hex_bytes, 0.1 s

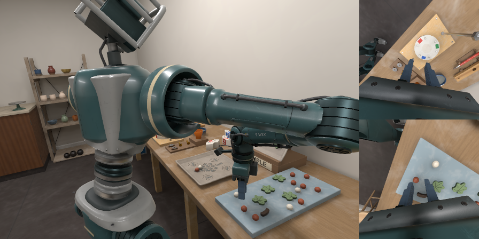R 176 445 618, 0 100 0, 41 0 91, 29. L -160 306 1369, 1 100 0, 53 -1 85, 30. Base. Camera 528, -2 27 96, 100 8 0

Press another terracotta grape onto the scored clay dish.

7D07D78327F980484CBC9800800800800800800BA6800800800
